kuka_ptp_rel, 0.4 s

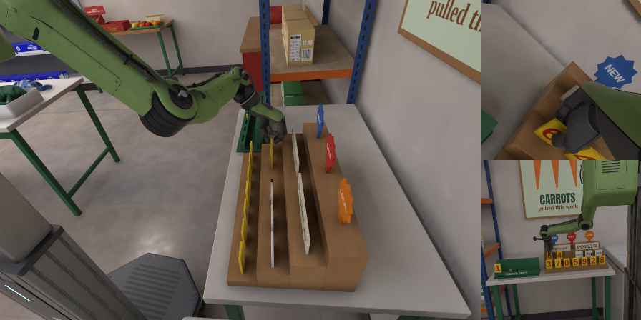R joints 3 38 77 -81 76, 390 -538 916, -14 -2 -99, 15 -99 0, 10, tips 15 35 124, 24 60 125, 6 59 125, -10 40 66. Torso joints 894. Base. Camera -277 -645 1387, 74 25 -63, 24 -97 -10

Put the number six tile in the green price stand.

PTP_REL {A1 0.18, A2 0.41, A3 1.46, A4 -2.10, A5 -0.57}
GRIP(0.0)
SET_thumb({thumb_x 0.1, thumb_y 4.5, thumb_z 0.1})
SET_index({index_x 0.1, index_y -6.3, index_z 0.2})
SET_middle({middle_x 0.0, middle_y -6.7, middle_z 0.2})
